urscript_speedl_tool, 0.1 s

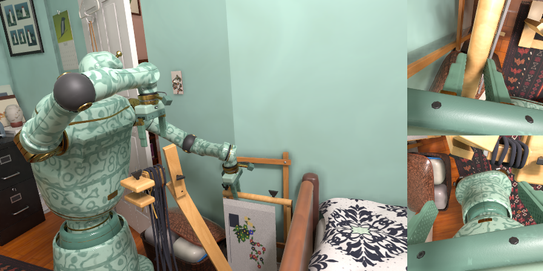R -193 246 965, 0 100 0, -40 0 -92, 109. L 95 585 1185, 14 97 18, -47 23 -85, 25. Camera 1225, -2 25 97, 100 9 0

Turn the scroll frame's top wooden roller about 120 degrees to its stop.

speedl(in_tool([0.000, 0.001, 0.000, 0.00, 0.00, 0.00]), a=5) # right
rq_move(1) # right
speedl(in_tool([0.001, 0.001, -0.006, 0.62, 0.00, 0.02]), a=5) # left
rq_move(211) # left
